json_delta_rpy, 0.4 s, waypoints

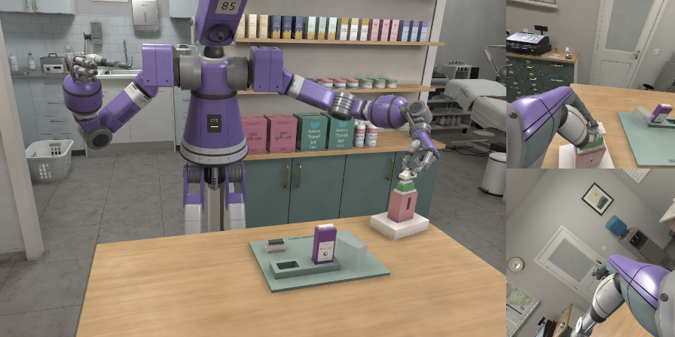R 402 -271 1333, 45 89 -4, 89 -45 3, 96, tips 15 -12 123, 21 106 124, 4 106 125, -13 107 122. L 425 582 1046, 25 -59 -77, -92 -39 0, 6, tips 15 -33 124, 15 -62 125, 6 -45 63, -10 -42 56. Base. Camera 1441 -12 1438, -93 11 -35, 11 99 3

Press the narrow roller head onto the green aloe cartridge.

{"right": {"position": {"x": -0.1, "y": 0.2, "z": 0.1}, "rotation": {"roll": -0.2, "pitch": -0.1, "yaw": 0.2}}, "left": {"position": {"x": 0.8, "y": -1.5, "z": -11.9}, "rotation": {"roll": 0.0, "pitch": -0.3, "yaw": 0.3}, "grip": 0.00, "thumb": {"thumb_x": 1.2, "thumb_y": -13.5, "thumb_z": -4.1}, "index": {"index_x": 2.0, "index_y": 11.8, "index_z": -3.9}, "middle": {"middle_x": -0.1, "middle_y": 0.5, "middle_z": 0.4}, "ring": {"ring_x": 0.0, "ring_y": 0.0, "ring_z": -0.1}}, "base": {"forward": 0.0, "left": 0.1, "turn_left": 0.0}}
